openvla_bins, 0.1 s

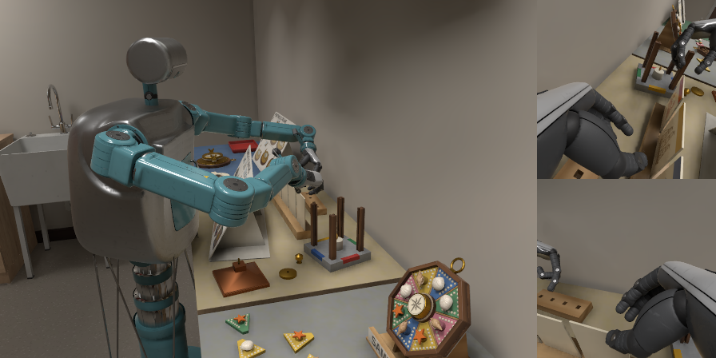R 120 36 1376, -13 46 88, 98 -10 20, 23, tips 15 27 124, 21 66 125, 4 66 126. L 129 -1 1597, -54 78 -31, -78 -33 53, 15, tips 15 -26 124, 16 -68 125, 6 -44 74. Base. Camera 648, -4 -95 -32

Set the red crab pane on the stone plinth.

127 131 133 128 128 128 60 128 128 128 128 128 128 128 128 128 128 128 128 128 128 128 40 128 128 128 128 128 128 128 128 128 128 128 128
